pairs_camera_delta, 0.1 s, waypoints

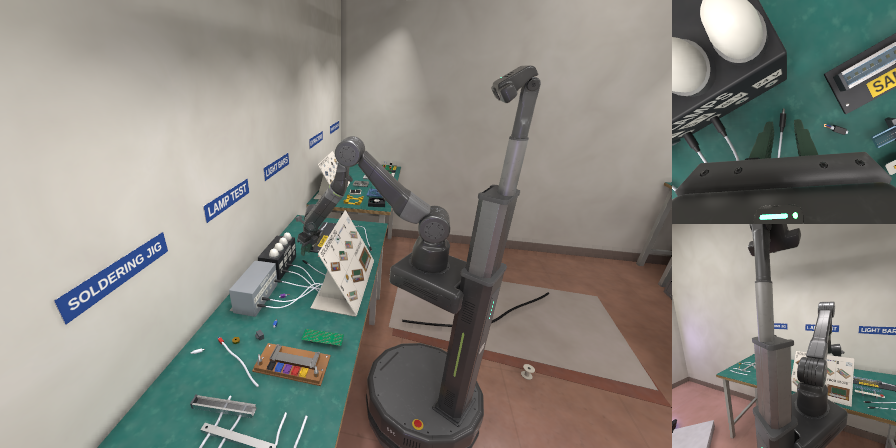R -149 135 1610, -21 80 57, 62 -34 71, 29. Base. Camera 1666, -1 -90 -43

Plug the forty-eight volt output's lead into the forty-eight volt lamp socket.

position x=-2 y=+19 z=+6 rotation rx=+0.4 ry=+5.2 rz=+2.3 | base forward=+0 left=+0 turn_left=+0.0
